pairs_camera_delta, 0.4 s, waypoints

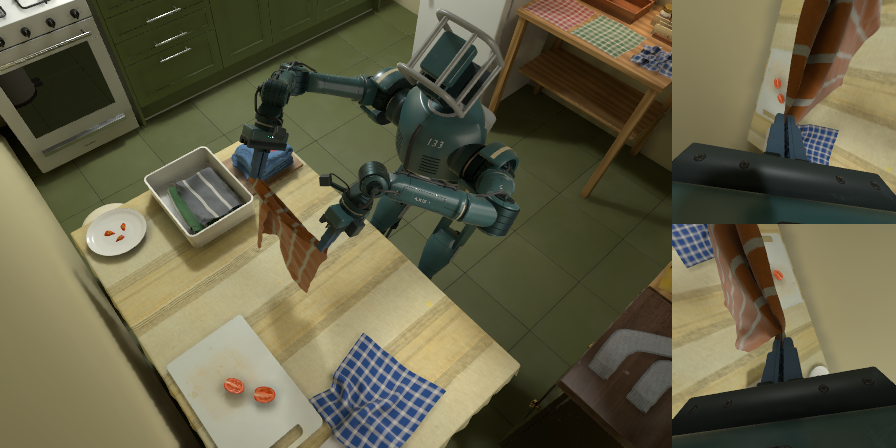R -204 -128 1262, -28 90 34, -73 3 -68, 3. L -29 49 1139, -51 68 53, 58 -17 79, 3. Base. Camera 2180, 1 -58 -82

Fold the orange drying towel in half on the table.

R: position x=+0 y=+0 z=+0 grip=+1 | L: position x=+0 y=+0 z=+0 grip=+1 | base forward=+0 left=+0 turn_left=+0.0
